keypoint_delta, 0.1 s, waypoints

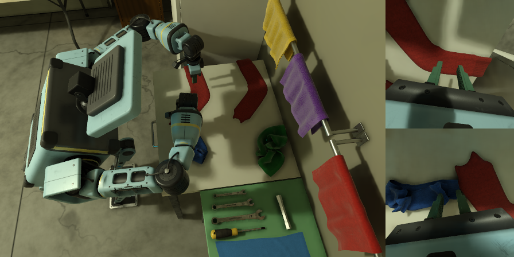R -26 1057 536, 0 100 -1, -42 0 91, 31. L -6 1016 782, 0 100 0, -19 0 98, 36. Base. Camera 1212, -1 90 45, 100 1 0

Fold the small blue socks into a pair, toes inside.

R500503500499500501500500502 L501500501499500502499500502
